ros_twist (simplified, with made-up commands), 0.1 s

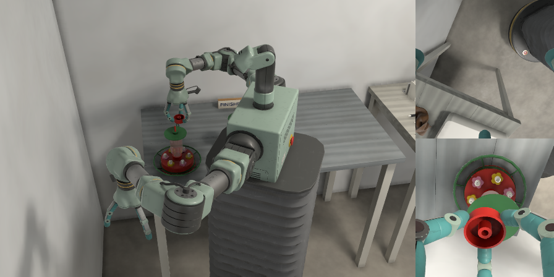R 446 -225 241, 0 0 -100, -20 98 0, 42, tips 0 -29 146, 25 14 146, -26 14 146. L 304 423 317, 0 0 -100, 0 -100 0, 142, tips 0 82 147, 71 -41 147, -71 -41 147. Base. Camera -268 1215 1352, 30 -74 -61, -93 -36 -2

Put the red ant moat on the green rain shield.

right_twist: {linear: {x: 0.012, y: 0.050, z: 0.010}, angular: {x: 0.00, y: 0.00, z: 0.00}}
right_gripper: {position: 0.027}
right_thumb: {thumb_x: 0.000, thumb_y: 0.000, thumb_z: 0.000}
right_index: {index_x: 0.000, index_y: 0.000, index_z: 0.000}
right_middle: {middle_x: 0.000, middle_y: 0.000, middle_z: 0.000}
left_twist: {linear: {x: 0.000, y: 0.005, z: -0.002}, angular: {x: 0.00, y: 0.00, z: 0.00}}
left_gripper: {position: 0.142}
left_thumb: {thumb_x: 0.000, thumb_y: 0.000, thumb_z: 0.000}
left_index: {index_x: 0.000, index_y: 0.000, index_z: 0.000}
left_middle: {middle_x: 0.000, middle_y: 0.000, middle_z: 0.000}
cmd_vel: {linear: {x: 0.000, y: 0.000}, angular: {z: 0.00}}
